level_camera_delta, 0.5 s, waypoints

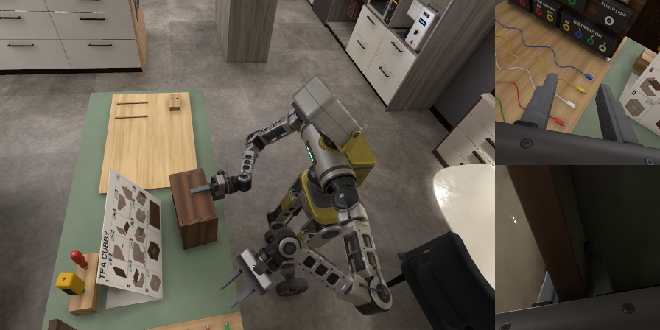R -108 967 637, -94 0 -33, 0 100 0, 16. L 36 820 226, -70 53 -49, -57 0 82, 42. Base. Camera 2019, 8 77 63, 99 -11 0

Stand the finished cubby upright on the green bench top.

R501499500500500500518 L501500500500500500500
